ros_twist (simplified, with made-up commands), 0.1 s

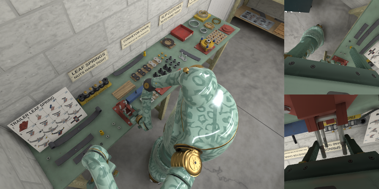R 443 -129 86, 83 -49 -26, 51 86 0, 70. L 381 336 428, 0 -1 -100, 97 -26 0, 110. Base. Camera 189 413 1268, 13 -51 -85, -97 -26 0

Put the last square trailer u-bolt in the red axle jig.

right_twist: {linear: {x: 0.003, y: 0.000, z: -0.021}, angular: {x: 0.00, y: 0.00, z: 0.00}}
right_gripper: {position: 0.060}
left_twist: {linear: {x: 0.000, y: 0.000, z: 0.000}, angular: {x: 0.00, y: 0.00, z: 0.00}}
left_gripper: {position: 0.110}
cmd_vel: {linear: {x: 0.000, y: 0.000}, angular: {z: 0.00}}
